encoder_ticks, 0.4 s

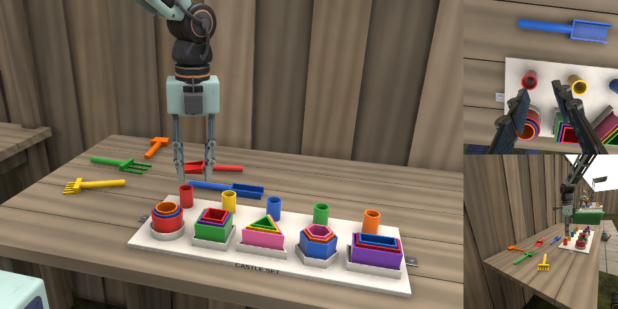R joints -14 36 -40 102 28 53 -59, 502 -132 859, -1 0 -100, 36 -93 0, 40. Torso joints 275. Base. Camera -191 -390 1202, 89 23 -39, 26 -97 1
1885,2453,1594,3207,2364,2654,1381,40,275,0,0,2048

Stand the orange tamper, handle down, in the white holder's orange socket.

1789,2517,1592,3115,2396,2692,1556,40,275,0,0,2048
